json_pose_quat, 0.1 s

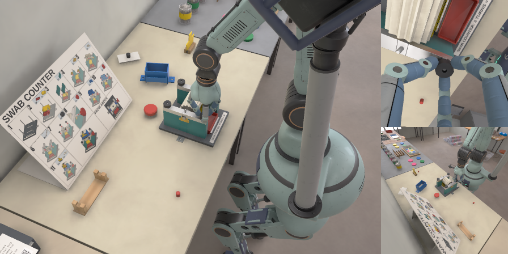R 251 26 121, 0 0 -100, -99 10 0, 22, tips 0 -19 147, 16 9 147, -17 10 147. Base. Camera 1 784 1013, 23 -60 -77, -92 -39 2
{"arm": {"position": [0.251, 0.026, 0.121], "rotation": [0.001, -0.670, 0.743, 0.001], "gripper": 0.022, "thumb": [0.000, -0.019, 0.147], "index": [0.016, 0.009, 0.147], "middle": [-0.017, 0.010, 0.147]}, "base": [0.000, 0.000, 0.000]}

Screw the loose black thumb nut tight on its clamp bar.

{"arm": {"position": [0.251, 0.026, 0.120], "rotation": [0.000, -0.663, 0.748, 0.001], "gripper": 0.005, "thumb": [0.000, -0.002, 0.137], "index": [-0.004, -0.002, 0.133], "middle": [0.005, -0.003, 0.132]}}
